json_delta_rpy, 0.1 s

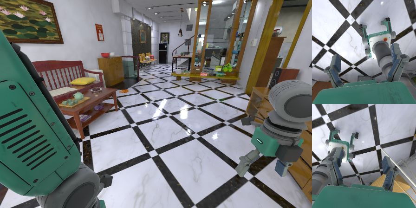R 381 -290 937, 0 0 -100, 0 -100 0, 95. L 270 141 833, 0 0 -100, 0 -100 0, 116. Base. Head 0 24. Camera 136 -2 1255, 91 0 -41, 0 -100 0

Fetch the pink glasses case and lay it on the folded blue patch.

{"base": {"forward": 5.0, "left": 1.8, "turn_left": 0.5}}
